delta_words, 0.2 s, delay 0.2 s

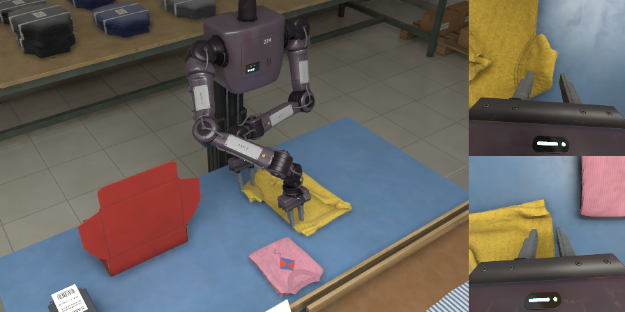R 218 1308 1359, 16 98 -15, -83 5 -56, 32. L 39 1304 1562, 16 93 -35, -83 -7 -56, 44. Base. Camera 1350, -1 60 80, 100 1 0

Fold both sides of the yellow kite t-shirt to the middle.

R right 1 down 18 away 2 tipaway 0 L left 1 down 16 near 1 tipaway 0
